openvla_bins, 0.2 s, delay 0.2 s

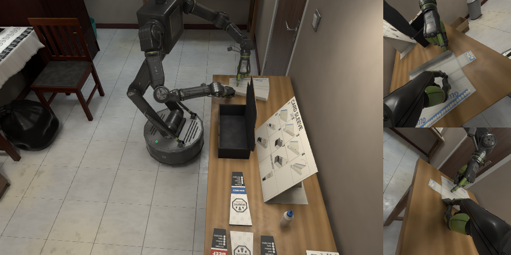R 221 -171 1630, 22 62 75, 56 -71 42, 0, tips 33 78 94, 28 106 122, 5 40 64, -10 37 59, -22 37 54. L 323 -329 1746, 5 54 84, 13 -84 53, 0, tips 33 -78 95, 30 -110 121, 5 -40 64, -10 -38 59, -22 -38 54. Base. Camera 1901, -3 -67 -74

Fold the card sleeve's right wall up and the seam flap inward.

129 122 127 128 128 128 0 128 128 128 129 130 128 128 128 128 128 128 128 128 128 128 128 128 128 128 128 128 0 128 128 128 127 128 128 128 128 128 128 128 128 128 128 128 128 128 128
